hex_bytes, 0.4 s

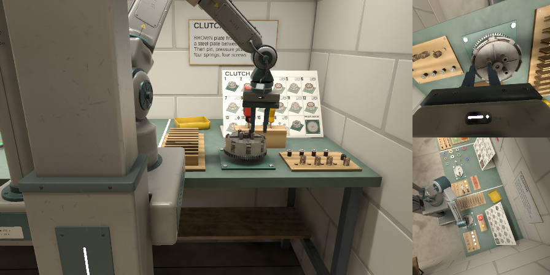R 172 259 900, 1 100 5, -99 0 15, 27. Base. Camera 1155, 0 31 95, 100 -1 0

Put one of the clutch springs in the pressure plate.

86C4DB90582482DB5EC07800800800
